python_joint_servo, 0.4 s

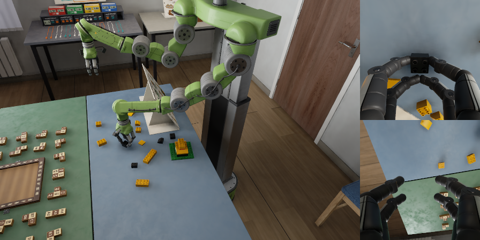R joints 34 26 72 17 113 156 16, 519 -492 323, -1 0 -100, 44 90 0, 53, tips 19 -35 146, 18 35 147, -18 34 146, -18 -35 147. L joints -36 35 11 40 148 103 -60, 521 -129 31, 0 0 -100, 44 -90 0, 25, tips 18 20 146, 18 -21 146, -18 -5 141, -18 5 141. Torso joints 764. Base. Camera 872 874 1074, -45 -62 -65, -82 57 2
right.servo_j([0.588, 0.455, 1.262, 0.298, 1.979, 2.716, 0.277])
right.gripper.move(0.053)
right.move_thumb(0.019, -0.035, 0.146)
right.move_index(0.018, 0.035, 0.147)
right.move_middle(-0.018, 0.034, 0.146)
right.move_ring(-0.018, -0.035, 0.147)
left.servo_j([-0.636, 0.614, 0.193, 0.690, 2.577, 1.806, -1.042])
left.gripper.move(0.025)
left.move_thumb(0.018, 0.020, 0.146)
left.move_index(0.018, -0.021, 0.146)
left.move_middle(-0.018, -0.005, 0.141)
left.move_ring(-0.018, 0.005, 0.141)
torso.move(0.764)
base.move(0.000, 0.000, 0.000)

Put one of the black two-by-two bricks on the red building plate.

right.servo_j([0.586, 0.451, 1.267, 0.299, 1.977, 2.717, 0.278])
right.gripper.move(0.054)
right.move_thumb(0.019, -0.036, 0.146)
right.move_index(0.018, 0.035, 0.146)
right.move_middle(-0.018, 0.035, 0.146)
right.move_ring(-0.018, -0.035, 0.146)
left.servo_j([-0.634, 0.612, 0.195, 0.692, 2.576, 1.807, -1.045])
left.gripper.move(0.010)
left.move_thumb(0.018, -0.007, 0.134)
left.move_index(0.018, 0.016, 0.127)
left.move_middle(-0.018, 0.014, 0.131)
left.move_ring(-0.018, -0.014, 0.130)
base.move(-0.006, -0.029, 0.110)
